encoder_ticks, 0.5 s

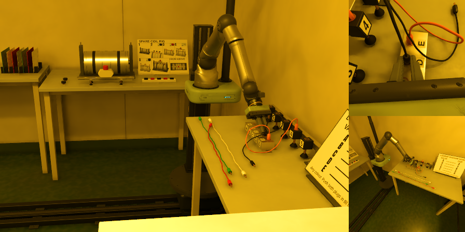R joints -4 44 11 106 21 -17 -27, 689 145 881, 71 15 -69, 21 -98 1, 13. Torso joints 523. Base. Camera 2217 -485 1545, -93 12 -35, 12 99 2
2002,2544,2178,3255,2289,1859,1746,13,523,0,0,2048

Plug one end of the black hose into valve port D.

2002,2541,2177,3257,2290,1860,1746,28,524,0,0,2048
